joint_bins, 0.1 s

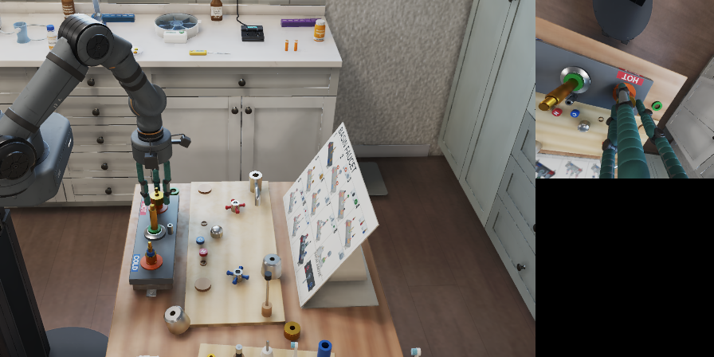R joints 76 -117 44 110 -7 30 151, 368 83 89, 0 0 -100, -89 46 0, 43. Torso joints 868. Base. Camera 532 -1168 1093, 9 79 -60, 100 -8 4

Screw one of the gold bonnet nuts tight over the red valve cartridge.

122 133 126 132 129 125 89 85 128 128 128 128
